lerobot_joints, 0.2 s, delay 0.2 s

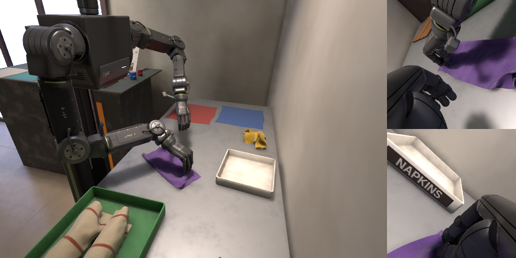R joints -1 10 -47 100 -46 -67 71, 432 -45 829, 32 -7 -95, 92 -20 32, 0, tips 14 32 104, 19 39 105, 4 32 102, -10 38 103, -23 40 92. L joints 59 68 -104 128 43 -28 12, 329 151 903, 2 -3 -100, -43 90 -3, 46, tips 13 -10 104, 17 -68 106, 4 -68 105, -11 -69 102, -23 -71 92. Torso joints 831. Base. Camera 613 -721 1383, -21 85 -48, 97 26 3
{"right_j1.pos": -1.1, "right_j2.pos": 9.7, "right_j3.pos": -47.1, "right_j4.pos": 99.6, "right_j5.pos": -45.7, "right_j6.pos": -66.5, "right_j7.pos": 70.7, "right_grip.pos": 0, "right_thumb_x.pos": 13.7, "right_thumb_y.pos": 31.7, "right_thumb_z.pos": 103.7, "right_index_x.pos": 18.8, "right_index_y.pos": 39.3, "right_index_z.pos": 104.5, "right_middle_x.pos": 4.3, "right_middle_y.pos": 31.9, "right_middle_z.pos": 101.7, "right_ring_x.pos": -10.4, "right_ring_y.pos": 37.6, "right_ring_z.pos": 102.6, "right_little_x.pos": -23.1, "right_little_y.pos": 40.0, "right_little_z.pos": 91.8, "left_j1.pos": 58.7, "left_j2.pos": 68.0, "left_j3.pos": -103.9, "left_j4.pos": 128.5, "left_j5.pos": 43.1, "left_j6.pos": -27.6, "left_j7.pos": 11.6, "left_grip.pos": 57, "left_thumb_x.pos": 12.6, "left_thumb_y.pos": -10.0, "left_thumb_z.pos": 104.3, "left_index_x.pos": 17.4, "left_index_y.pos": -68.5, "left_index_z.pos": 105.6, "left_middle_x.pos": 3.6, "left_middle_y.pos": -68.4, "left_middle_z.pos": 105.3, "left_ring_x.pos": -10.7, "left_ring_y.pos": -69.2, "left_ring_z.pos": 101.9, "left_little_x.pos": -22.8, "left_little_y.pos": -70.6, "left_little_z.pos": 91.8, "t1.pos": 831.0, "forward.pos": 0.0, "left.pos": 0.0, "turn_left.pos": 0.0}

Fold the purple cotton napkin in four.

{"right_j1.pos": -3.0, "right_j2.pos": 9.1, "right_j3.pos": -50.4, "right_j4.pos": 97.7, "right_j5.pos": -61.8, "right_j6.pos": -67.5, "right_j7.pos": 80.9, "right_grip.pos": 0, "right_thumb_x.pos": 15.2, "right_thumb_y.pos": 52.8, "right_thumb_z.pos": 94.0, "right_index_x.pos": 15.6, "right_index_y.pos": 26.4, "right_index_z.pos": 98.3, "right_middle_x.pos": 4.6, "right_middle_y.pos": 32.0, "right_middle_z.pos": 101.1, "right_ring_x.pos": -10.4, "right_ring_y.pos": 37.6, "right_ring_z.pos": 102.6, "right_little_x.pos": -23.1, "right_little_y.pos": 40.0, "right_little_z.pos": 91.8, "left_j1.pos": 58.6, "left_j2.pos": 68.0, "left_j3.pos": -103.9, "left_j4.pos": 128.5, "left_j5.pos": 43.1, "left_j6.pos": -27.6, "left_j7.pos": 11.6, "left_grip.pos": 57, "left_thumb_x.pos": 12.7, "left_thumb_y.pos": -9.5, "left_thumb_z.pos": 104.8, "left_index_x.pos": 17.2, "left_index_y.pos": -69.2, "left_index_z.pos": 105.4, "left_middle_x.pos": 3.6, "left_middle_y.pos": -68.4, "left_middle_z.pos": 105.3, "left_ring_x.pos": -10.6, "left_ring_y.pos": -69.2, "left_ring_z.pos": 101.9, "left_little_x.pos": -23.6, "left_little_y.pos": -71.1, "left_little_z.pos": 91.5, "t1.pos": 831.1, "forward.pos": 0.0, "left.pos": -0.1, "turn_left.pos": 0.0}
